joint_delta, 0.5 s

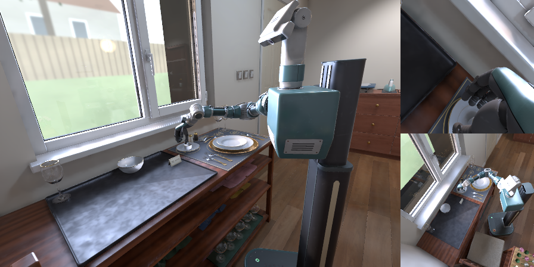R joints 41 66 -40 107 40 -74 55, 566 -350 851, 6 -3 -100, 93 -36 7, 36, tips 15 21 125, 21 72 125, 4 71 126, -12 72 122, -28 76 109. Torso joints 603. Base. Camera 223 689 1245, 20 -93 -31, -98 -19 -7

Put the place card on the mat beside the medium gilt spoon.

R563322419563309301654496t500503499i500497499m500498499r500498500l500497500 B500500500
